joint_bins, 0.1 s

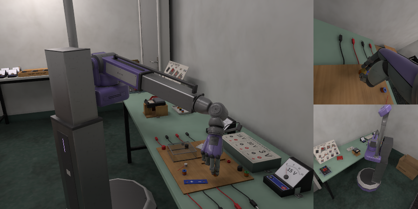R joints 88 80 296 -37 -69 80, -26 -820 54, 0 0 -100, -92 -38 0, 14, tips 16 32 122, 23 61 123, 7 61 123, -8 29 65, -17 31 57. Torso joints 696. Base. Camera -777 -1274 606, 67 68 -31, 71 -71 -4

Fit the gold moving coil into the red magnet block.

127 128 123 127 130 127 0 128 128 128 128 128 128 128 128 128 128 128 128 128 128 128 128 128 128 128
